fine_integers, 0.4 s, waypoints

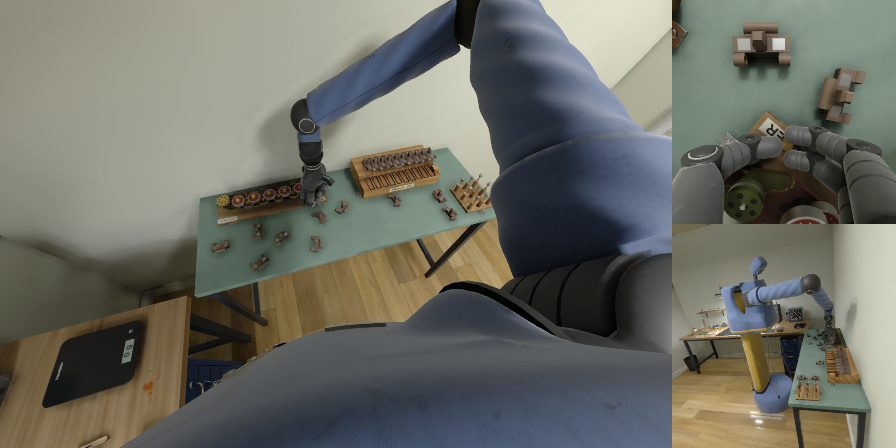R 704 -107 814, 0 0 -100, -62 78 0, 1, tips 0 -13 158, 15 9 160, -15 10 160. Base. Head -16 57. Camera 125 -24 1530, 52 -15 -84, -27 -96 0
70398,-10676,81384,10328,-29652,51,60,0,-1326,15822,1517,932,15982,-1517,1036,15959,0,0,0,-2778,9946

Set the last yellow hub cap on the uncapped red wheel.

70428,-10183,86993,12868,-28619,117,0,0,-1175,15758,1517,799,15928,-1517,985,15890,1,-1,-1,-2773,9940
